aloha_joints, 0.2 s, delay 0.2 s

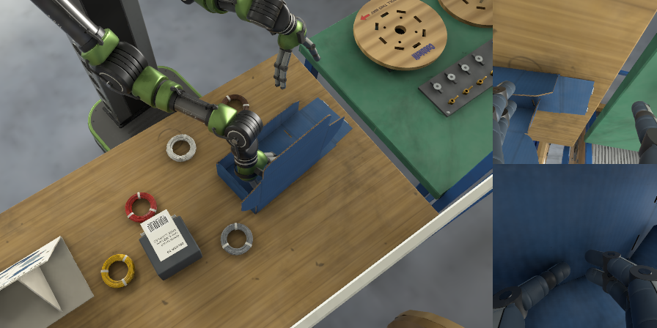R joints -20 34 58 -18 -79 -67, 703 21 23, 28 47 -84, -16 88 44, 16, tips 0 -14 143, 12 20 146, -12 19 147. L joints -1 1 119 -37 -95 -92, 537 273 116, 42 -6 -91, 1 100 -6, 126, tips 0 75 146, 12 -74 146, -12 -74 146. Torso joints 615. Base. Camera 1024 -371 1217, -30 28 -91, 67 74 0
[-0.014, 0.026, 2.071, -0.650, -1.663, -1.610, 1.00, 0.000, 0.075, 0.146, 0.012, -0.074, 0.146, -0.012, -0.074, 0.146, -0.350, 0.589, 1.019, -0.316, -1.377, -1.166, 0.13, 0.000, -0.014, 0.143, 0.012, 0.020, 0.146, -0.012, 0.019, 0.147, 0.615, 0.000, 0.000, 0.000]

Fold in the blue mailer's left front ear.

[-0.028, 0.003, 1.932, -0.658, -1.549, -1.511, 1.00, 0.000, 0.075, 0.146, 0.012, -0.074, 0.146, -0.012, -0.074, 0.146, -0.352, 0.595, 0.985, -0.311, -1.360, -1.160, 0.24, 0.000, -0.028, 0.148, 0.012, 0.020, 0.147, -0.012, 0.020, 0.146, 0.614, 0.000, 0.000, 0.000]
